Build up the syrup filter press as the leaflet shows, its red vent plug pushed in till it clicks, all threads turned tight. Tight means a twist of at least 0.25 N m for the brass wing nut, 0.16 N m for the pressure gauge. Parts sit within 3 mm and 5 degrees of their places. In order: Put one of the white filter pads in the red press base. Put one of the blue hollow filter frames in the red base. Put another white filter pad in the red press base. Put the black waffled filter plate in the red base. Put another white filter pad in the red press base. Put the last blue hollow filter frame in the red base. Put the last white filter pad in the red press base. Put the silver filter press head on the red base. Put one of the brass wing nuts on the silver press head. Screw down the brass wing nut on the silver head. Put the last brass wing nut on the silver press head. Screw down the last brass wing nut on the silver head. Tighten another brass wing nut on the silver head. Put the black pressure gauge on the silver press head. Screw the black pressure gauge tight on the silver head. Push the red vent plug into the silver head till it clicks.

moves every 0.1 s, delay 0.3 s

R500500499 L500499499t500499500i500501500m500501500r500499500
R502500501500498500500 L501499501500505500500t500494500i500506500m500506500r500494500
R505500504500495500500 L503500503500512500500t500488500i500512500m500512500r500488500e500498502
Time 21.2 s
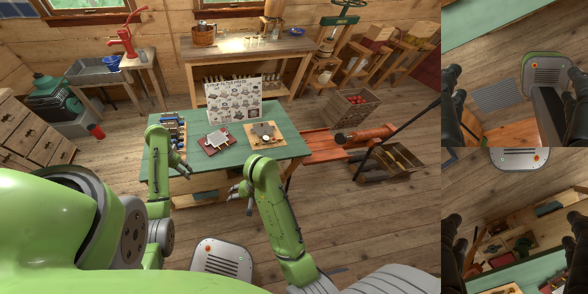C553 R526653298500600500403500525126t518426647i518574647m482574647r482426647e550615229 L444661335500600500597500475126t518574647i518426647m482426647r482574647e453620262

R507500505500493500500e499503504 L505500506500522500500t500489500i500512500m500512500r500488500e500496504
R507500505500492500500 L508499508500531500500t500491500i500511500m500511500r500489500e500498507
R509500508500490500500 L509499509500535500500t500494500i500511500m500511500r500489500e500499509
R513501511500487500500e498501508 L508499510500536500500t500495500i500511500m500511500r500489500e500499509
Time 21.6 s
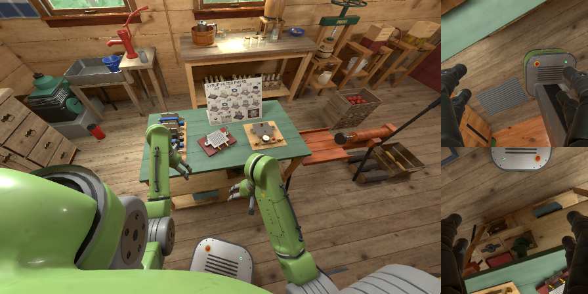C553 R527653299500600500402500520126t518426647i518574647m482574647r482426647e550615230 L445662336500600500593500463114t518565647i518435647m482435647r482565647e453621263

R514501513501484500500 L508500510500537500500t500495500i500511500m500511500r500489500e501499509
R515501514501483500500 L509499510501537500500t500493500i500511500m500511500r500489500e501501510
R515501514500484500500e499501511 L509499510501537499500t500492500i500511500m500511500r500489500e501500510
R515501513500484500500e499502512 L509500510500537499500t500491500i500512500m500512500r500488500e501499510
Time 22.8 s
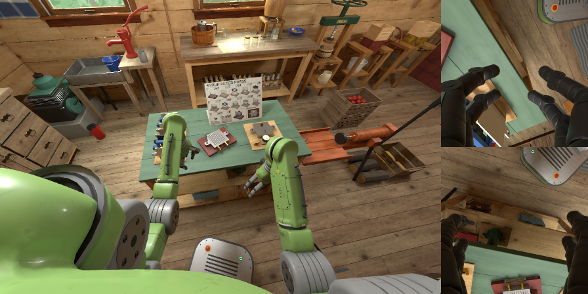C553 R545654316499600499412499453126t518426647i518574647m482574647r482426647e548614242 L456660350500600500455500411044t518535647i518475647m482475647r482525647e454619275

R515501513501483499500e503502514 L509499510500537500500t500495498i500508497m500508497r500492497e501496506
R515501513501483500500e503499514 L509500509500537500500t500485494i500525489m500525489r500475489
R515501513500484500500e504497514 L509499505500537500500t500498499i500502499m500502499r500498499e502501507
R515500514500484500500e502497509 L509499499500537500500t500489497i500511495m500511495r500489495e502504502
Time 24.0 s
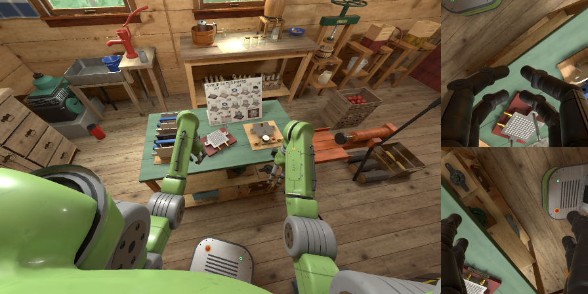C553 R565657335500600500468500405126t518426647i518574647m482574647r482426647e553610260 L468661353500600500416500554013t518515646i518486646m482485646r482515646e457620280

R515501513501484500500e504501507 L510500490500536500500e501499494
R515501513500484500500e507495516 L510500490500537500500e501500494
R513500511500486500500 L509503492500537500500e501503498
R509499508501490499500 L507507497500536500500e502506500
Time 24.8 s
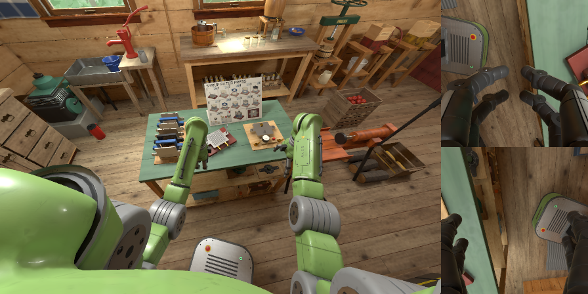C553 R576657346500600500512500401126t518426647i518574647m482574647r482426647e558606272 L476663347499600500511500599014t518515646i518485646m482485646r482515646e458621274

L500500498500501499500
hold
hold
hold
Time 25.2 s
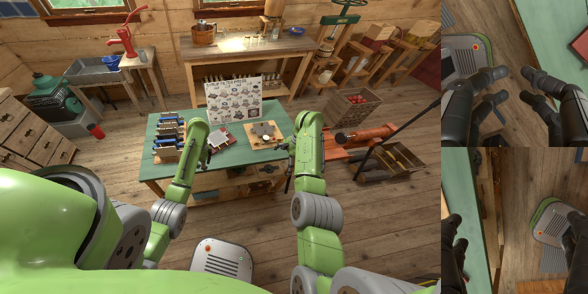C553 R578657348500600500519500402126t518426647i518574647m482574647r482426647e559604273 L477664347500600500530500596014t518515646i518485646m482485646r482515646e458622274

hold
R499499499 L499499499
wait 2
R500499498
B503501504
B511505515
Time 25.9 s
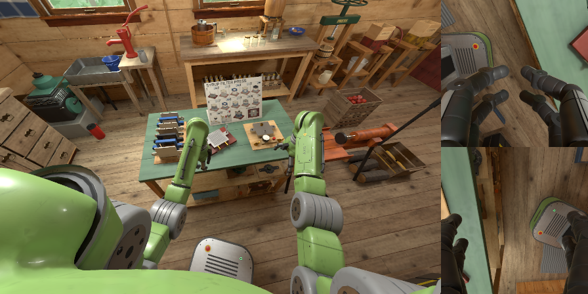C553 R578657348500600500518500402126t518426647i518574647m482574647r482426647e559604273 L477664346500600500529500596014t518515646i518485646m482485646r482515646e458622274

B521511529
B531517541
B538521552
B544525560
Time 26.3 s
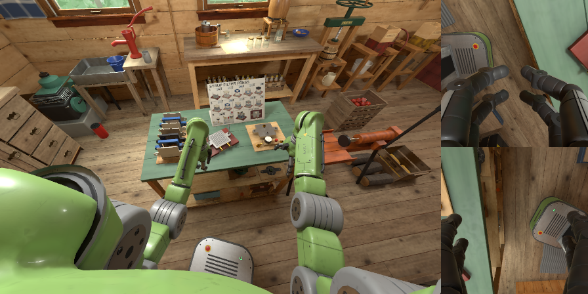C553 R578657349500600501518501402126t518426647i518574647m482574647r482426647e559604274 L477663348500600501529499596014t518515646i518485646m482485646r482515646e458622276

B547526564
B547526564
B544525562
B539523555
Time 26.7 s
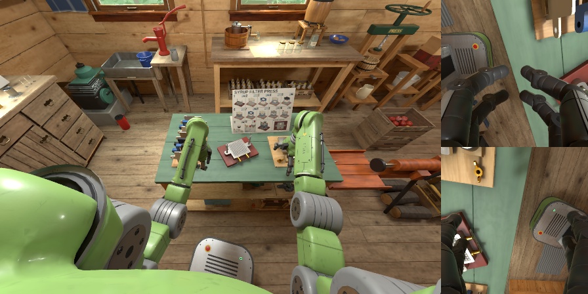C553 R577657348500600500518500402126t518426647i518574647m482574647r482426647e560604269 L477664347500600500529500596014t518515646i518485646m482485646r482515646e459622273

B533518546
B524513533
B514507520
hold
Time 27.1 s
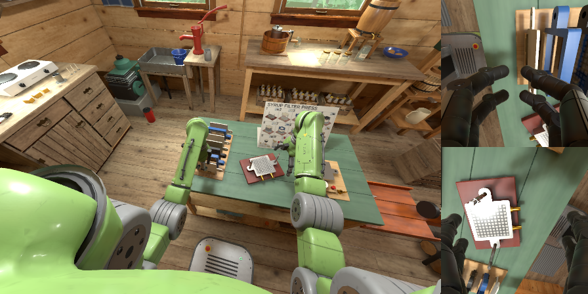C554 R578657347500600500518500402126t518426647i518574647m482574647r482426647e561604268 L477664345500600500529500596014t518515646i518485646m482485646r482515646e459622271

hold
hold
hold
hold
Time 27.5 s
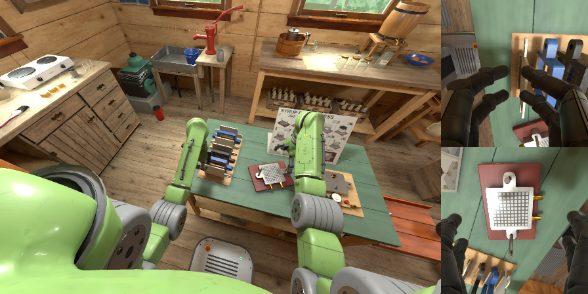C554 R578657346500600500518500402126t518426647i518574647m482574647r482426647e560604271 L477664345501600500529500596014t518515646i518485646m482485646r482515646e459622272

hold
hold
hold
hold
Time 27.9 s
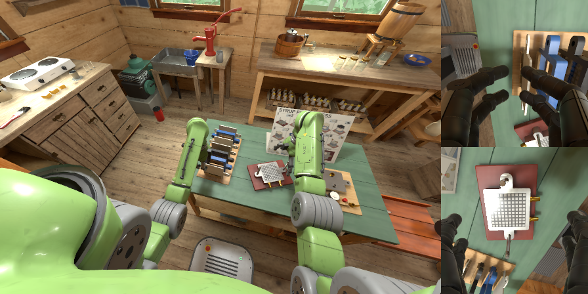C553 R578657348500600500518500402126t518426647i518574647m482574647r482426647e559604274 L477664347500600500529500596014t518515646i518485646m482485646r482515646e458622275

hold
L504504503
L508509508
L510511510500501500500
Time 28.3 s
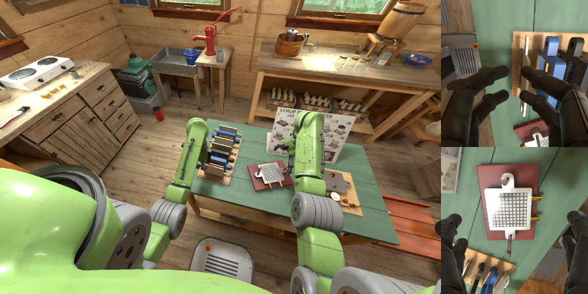C553 R578657348500600500518500402126t518426647i518574647m482574647r482426647e559604273 L477664346500600500529500596014t518515646i518485646m482485646r482515646e458622274

L509510509
L505505504
hold
hold
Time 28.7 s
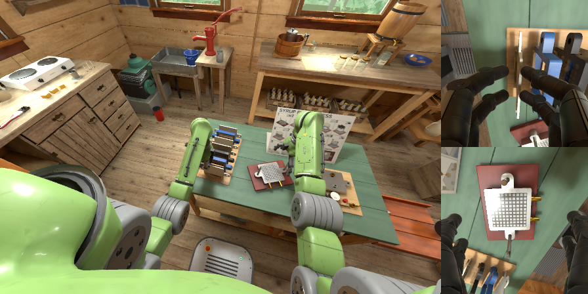C553 R578657348500600500518500402126t518426647i518574647m482574647r482426647e559604273 L480668350500600500530500595014t518515646i518485646m482485646r482515646e459623277

L500499498
L500500499
L500502500
L500504500
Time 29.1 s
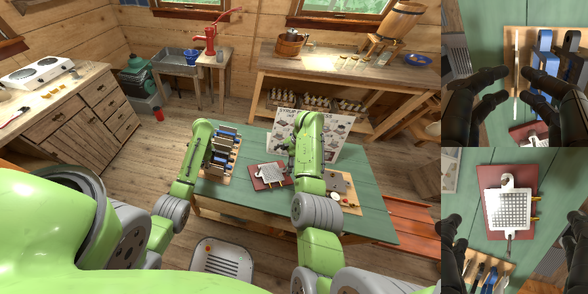C553 R578657348500600500518500402126t518426647i518574647m482574647r482426647e559604273 L481669351500600500530500595014t518515646i518485646m482485646r482515646e460624279

L500506500
L499508499
L499510499
L499510500
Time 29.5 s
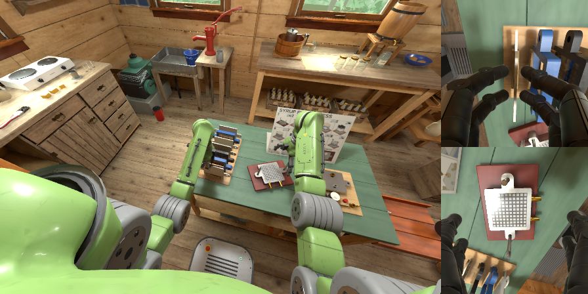C553 R578657348500600500518500402126t518426647i518574647m482574647r482426647e559604273 L481670351500600500530500595014t518515646i518485646m482485646r482515646e460624278

L499508499
L500504499
L500502499
hold
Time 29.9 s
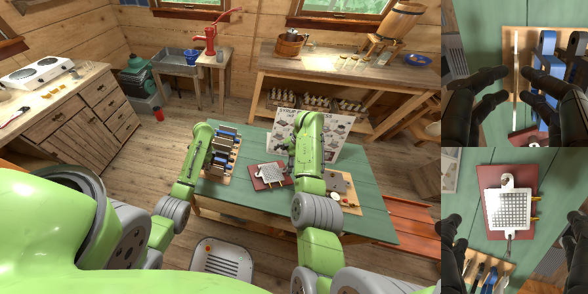C553 R578657348500600500518500402126t518426647i518574647m482574647r482426647e559604273 L481675351500600500530500595014t518515646i518485646m482485646r482515646e460626278

hold
hold
Lt500496500i500504500m500505500r500495500
hold
Lt500496500i500504500m500505500r500495500
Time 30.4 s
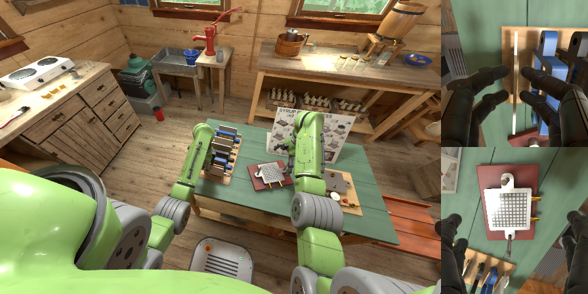C553 R578657348500600500518500402126t518426647i518574647m482574647r482426647e559604273 L481675351500600500530500595014t518515646i518485646m482485646r482515646e460627278

Lt500496500i500504500m500505500r500495500
Lt500496500i500504500m500505500r500495500
Lt500496500i500504500m500505500r500495500
Lt500501500i500502500m500500499r500500499
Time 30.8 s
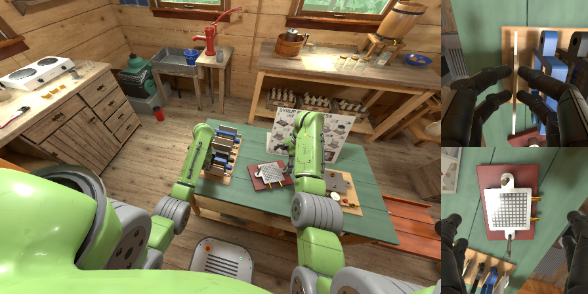C553 R578657348500600500518500402126t518426647i518574647m482574647r482426647e559604273 L481675351500600500530500595006t518511646i518489646m482490647r482510647e460627278

Lt500487493i500519490m500520489r500480489
Lt500475484i500536476m500537474r500463474
Lt500466476i500545462m500546461r500454461
hold
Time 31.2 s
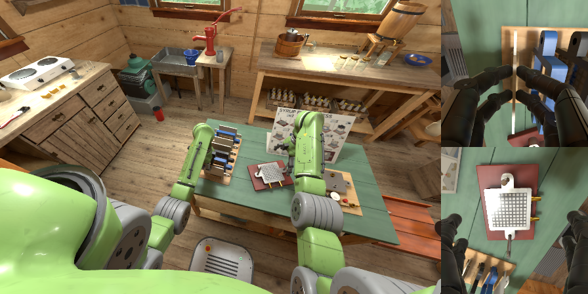C553 R578657348500600500518500402126t518426647i518574647m482574647r482426647e559604273 L481675351500600500530500595002t518509647i518491647m482491647r482509647e460627278

Lm500545462
Lt500469478i500543464r500456463
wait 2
R497499500 L500493499
R493499501500501500500 L500487499
R492499501 L500480498
R492498501500501500500 L501474497502500500500
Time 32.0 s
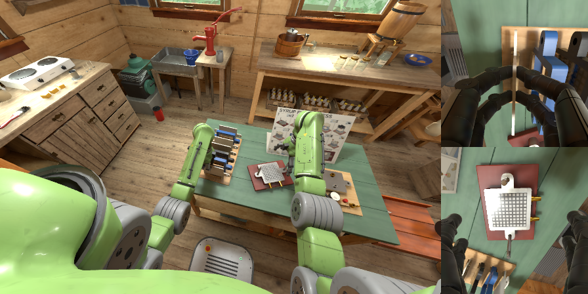C553 R578657348500600500518500402126t518426647i518574647m482574647r482426647e559604273 L481675351500600500530500595000t518506645i518493645m482493646r482506646e460627278

R491498502500502500500 L509474489509499499500
R490498502500502500500 L518477478517497498500
R487498502501502500500 L524479469523496497500
R485498502501503500500 L528479464527496496500
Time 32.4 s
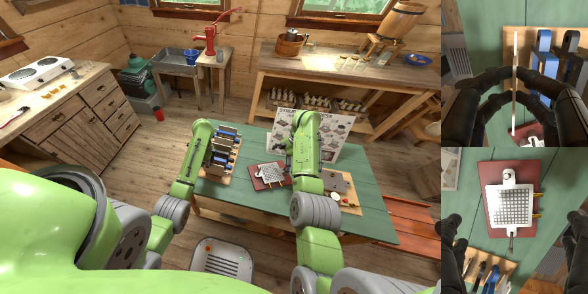C553 R575657349500600500517500401126t518426647i518574647m482574647r482426647e558604274 L481667351500600502530498595000t518506645i518493645m482493646r482506646e460624278

R483498503500503500500 L529480463529495496500
R483498505500503500500 L529481464530495496500
R483498506500502500500 L530482465530496495500
R483498506500502500500 L530484468529496495500
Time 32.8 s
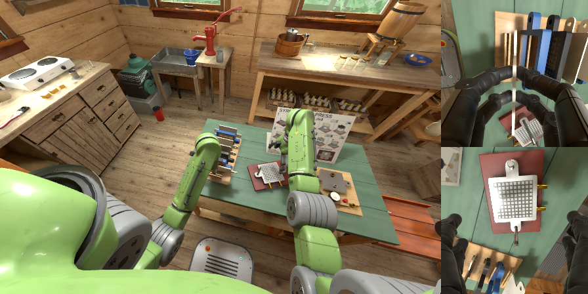C553 R569656350500600500513500401126t518426647i518574647m482574647r482426647e556604275 L491658340503594534524467591000t518506645i518493645m482493646r482506646e454629257

R483498505500503500500 L529493481530496495500
R484498505500503500500 L528504497531496495500
R484498504501503501500 L527515514530496495500
R485498504501503501500 L526524526530496495500
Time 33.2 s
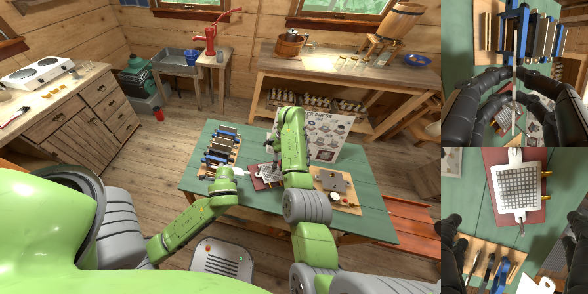C553 R562656353500600500510499400126t518426647i518574647m482574647r482426647e554604278 L504649327504570571515429569000t518506645i518493645m482493646r482506646e439632248

R487498503500502500500 L525528531530497496500
R489498502500502500500 L525528530528497496500
R491499501 L525523522521498497500
R492499501500501500500 L524516512512500499500
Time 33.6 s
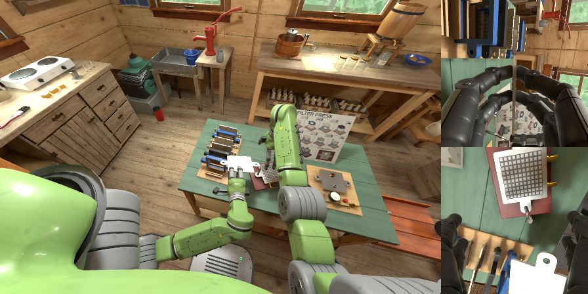C553 R555655355500600500505500400126t518426647i518574647m482574647r482426647e551604279 L515653332501532595505405532000t518506645i518493645m482493646r482506646e441638252

R492498501500501500500 L519510504506501499500
R493498501500501500500 L512505500
R495499500 L505501499
hold
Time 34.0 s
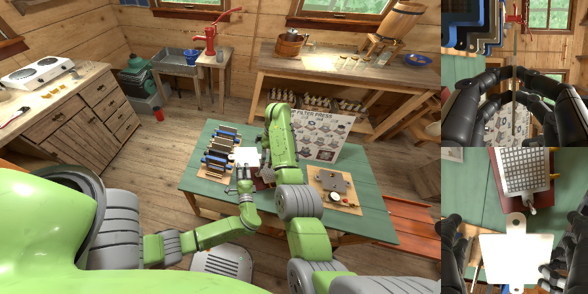C553 R551655357500600500502500400126t518426647i518574647m482574647r482426647e549604280 L526662342498501600501400501000t518506645i518493645m482493646r482506646e456643256

L500500499
hold
hold
R496503498501500500500 Li500544463m500545463
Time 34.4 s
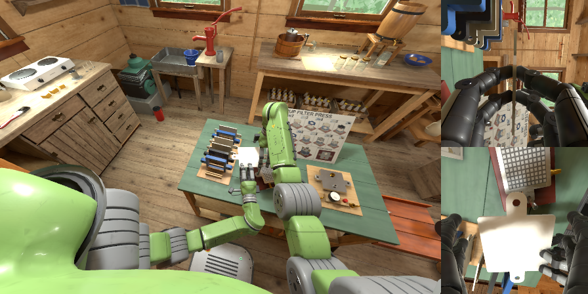C553 R549654357500600500502500400126t518426647i518574647m482574647r482426647e549603281 L529663343499499600500400499000t518506645i518493645m482493646r482506646e459643257

R492507497
R490511496501500500500
R491513497
R493511498501500500500
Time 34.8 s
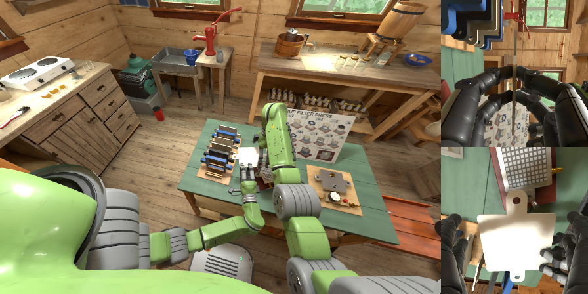C553 R548656357500600500502500400126t518426647i518574647m482574647r482426647e548604281 L529663342499500600500400500000t518506645i518493645m482493646r482506646e459643257

R496508499
hold
hold
hold
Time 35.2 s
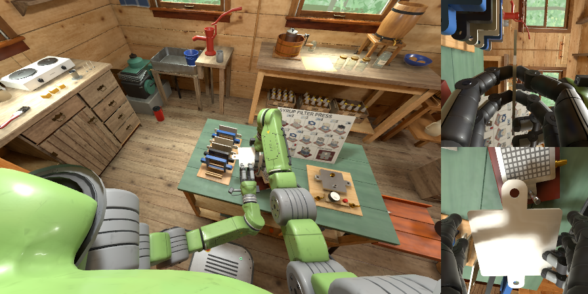C553 R545661356500600501501501400126t518426647i518574647m482574647r482426647e547608279 L529663343499500600500400500000t518506645i518493645m482493646r482506646e459643257

Rt500503500i500497500m500497500r500503500
Rt500508500i500492500m500492500r500508500
Rt500512500i500488500m500488500r500512500
Rt500505501i500497501m500497501r500503501
Rt500508503i500486504m500486504r500514504
Rt500517504i500470505m500470505r500529505
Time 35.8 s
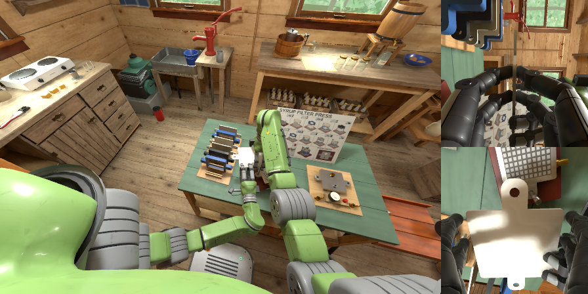C553 R544661356500600502501502400124t518430647i518570647m482570647r482430647e547608279 L529663343499500600500400500000t518506645i518493645m482493646r482506646e459643257

Rt500524503i500460503m500461503r500538503
Ri500462502
L500499499500500500500
hold
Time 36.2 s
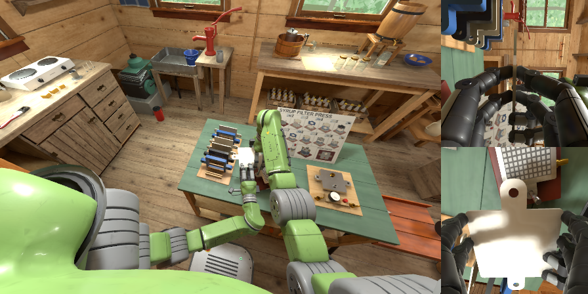C553 R544661356500600501501501400114t518435648i518565648m482565648r482435648e547608279 L529663343499500600500400500000t518506645i518493645m482493646r482506646e459643257

hold
Lt500483491i500526485m500526485r500474485
Lt500499500i500501500m500501500r500499500
Lt500501500i500499500m500499500r500501500
Lt500501500i500499500m500499500r500501500
Lt500501499i500499499m500499499r500501499
Lt500502499i500498499m500499499r500502499
Lt500510500i500491500m500490500r500510500
Lt500513501i500487501m500485500r500513501
Lt500510501i500490501m500488500r500511501
Lm500495501
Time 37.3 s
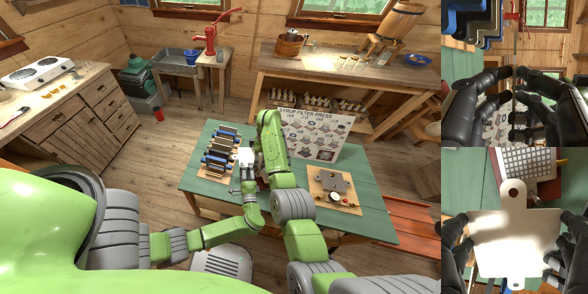C553 R545661356500600501501501400114t518435648i518565648m482565648r482435648e547608279 L529663343499500600500400500003t518509645i518490646m482490646r482509646e459643257

hold
hold
hold
L499500498
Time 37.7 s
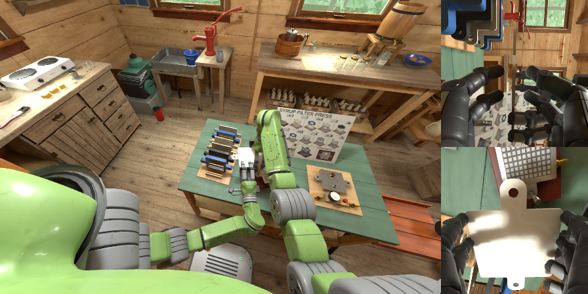C553 R544661356500600501501501400114t518435648i518565648m482565648r482435648e547608279 L529663343499500600500400500027t518521646i518479647m482477646r482521647e459643257

R500500499 L499500497
L499499496
R501499499 L496499492
L493499486499500500500
R506500498 L488499487494500501500
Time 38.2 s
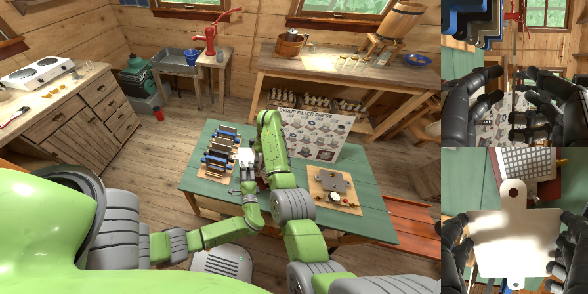C553 R545661356500600501501501400114t518435648i518565648m482565648r482435648e547608279 L529664342499500600500400500027t518522646i518478647m482478647r482522647e459643257

R514501498 L480500497485500503500
R523502497500498500500 L474500507477501504500
R531505495500496500500 L471500515471501505500
R536508494500495500500 L470499520467502506500
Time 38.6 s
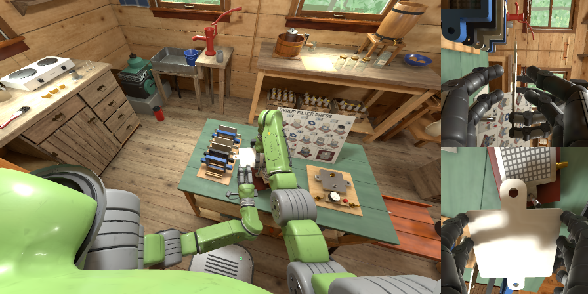C553 R547662356500600501501501400114t518435648i518565648m482565648r482435648e547608279 L525664338499507600502400507027t518522646i518478647m482478647r482522647e454643256

R539509494500494500500 L470499521466503506500
R539510493499493500500 L470500520467503505500
R537510493499494500500 L470500520467504505500e524494517
R532509495500495499500 L471500521466505504500
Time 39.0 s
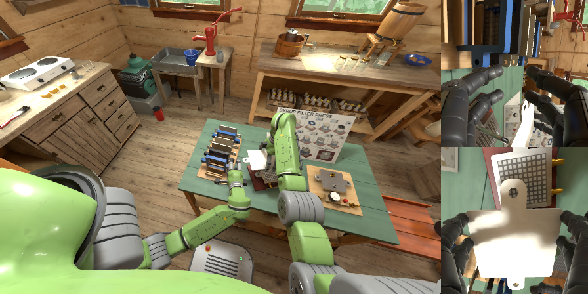C553 R561664355500600501508501400114t518435648i518565648m482565648r482435648e553609277 L512665345499550587510414550027t518522646i518478647m482478647r482522647e447639252

R525506496500496499500 L471501522466506503500
R516503497500497499500 L470501523466506503500
L469501523466506502500
L472500519470506501500
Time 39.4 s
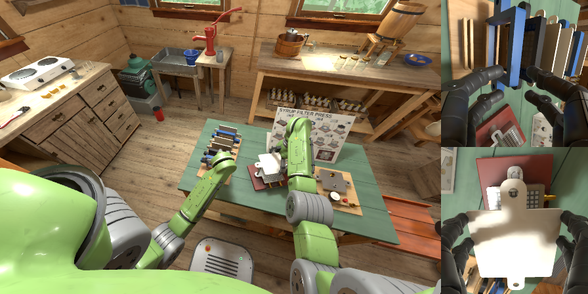C553 R576669352499600500516500401114t518435648i518565648m482565648r482435648e558610277 L499667354500585552519449584027t518522646i518478647m482478647r482522647e455635258

R499499499 L479500514477504500500
L487500508486502500500
hold
L499499498499500501500
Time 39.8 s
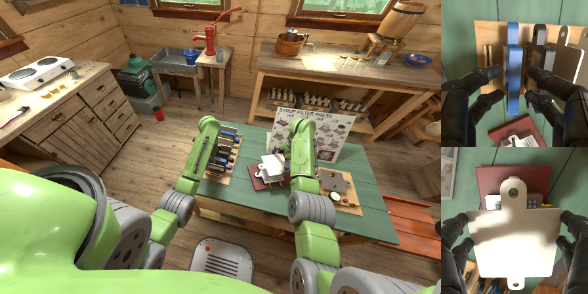C553 R579669351500600500518500402114t518435648i518565648m482565648r482435648e560610276 L487668362500600508529492595027t518522646i518478647m482478647r482522647e463625282

hold
hold
L500501499
R500502500 L500503499
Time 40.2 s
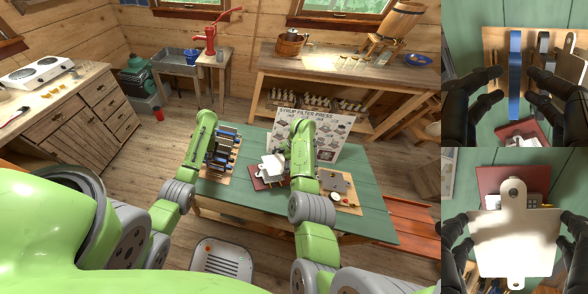C553 R579669351500600500518500402114t518435648i518565648m482565648r482435648e560610276 L485668363500600500530500595027t518522646i518478647m482478647r482522647e463620290

R500504500501500500500 L501504499
R500504499 L501504498501501500500
R500504498 L500504498
R499504498 L499505498
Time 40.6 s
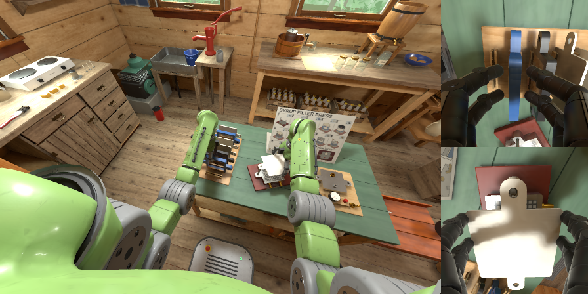C553 R579670352500600500518500402114t518435648i518565648m482565648r482435648e560610276 L485669363500600500530500595027t518522646i518478647m482478647r482522647e463620290

R499504499 L500505499
R500504499 L500505499
R500505499 L500504499
R500505499 L499505499
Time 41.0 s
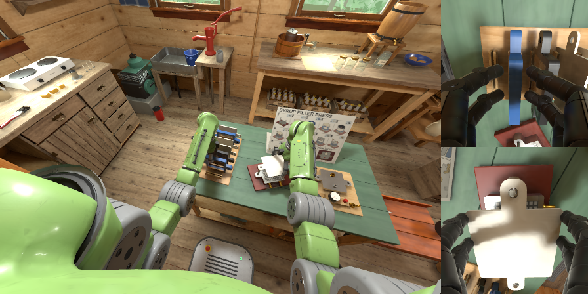C553 R579672352500600501518501402114t518435648i518565648m482565648r482435648e560611276 L485671363499600500531500595027t518522646i518478647m482478647r482522647e463622290

R499504499e500498502 L499505499
R500503499 L500504499
R500502499 L500502499
hold
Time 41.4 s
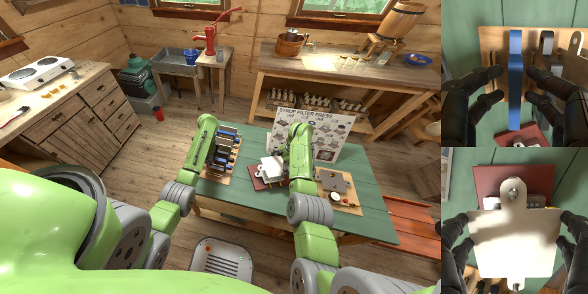C553 R579675352500600501518501402114t518435648i518565648m482565648r482435648e560612276 L485674363500600500531500595027t518522646i518478647m482478647r482522647e463623289

hold
R499503499 Lt500498500i500503500m500504499r500497500
R499509499 Lt500496500i500505500m500506499r500495500
R500515498 Lr500495500
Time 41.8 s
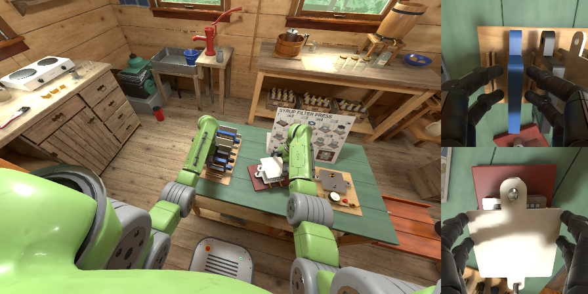C553 R579676352500600501518501402114t518435648i518565648m482565648r482435648e560613276 L485675363500600500531500595027t518522646i518478647m482478647r482522647e463624289

R500519498 Lt500496500i500505500m500505500r500495500
R499520499 Lt500496500i500505500m500504500r500495500
R499520499 Lt500496500i500505500m500504500r500495500
R500519499 Lt500501500i500501499m500501499r500498499
